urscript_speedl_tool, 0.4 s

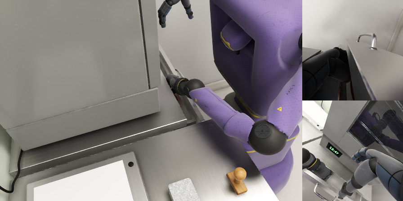R 51 459 792, 0 100 0, -95 0 -30, 83, tips 17 -11 104, 26 92 107, 7 92 107. L 4 753 745, -59 79 16, 5 23 -97, 0, tips 16 -32 105, 26 -43 106, 7 -44 106. Camera 1551, -6 73 68, 100 8 0

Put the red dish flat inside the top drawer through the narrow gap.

speedl(in_tool([0.000, 0.000, 0.000, 0.00, 0.00, 0.00]), a=5) # right
rq_move(0) # right
set_thumb([0.000, 0.000, 0.000]) # right
set_index([0.000, 0.000, 0.000]) # right
set_middle([0.000, 0.000, 0.000]) # right
speedl(in_tool([0.010, 0.006, 0.018, 0.00, 0.00, -0.16]), a=5) # left
rq_move(255) # left
set_thumb([0.000, 0.000, 0.000]) # left
set_index([0.000, 0.000, 0.000]) # left
set_middle([0.000, 0.000, 0.000]) # left
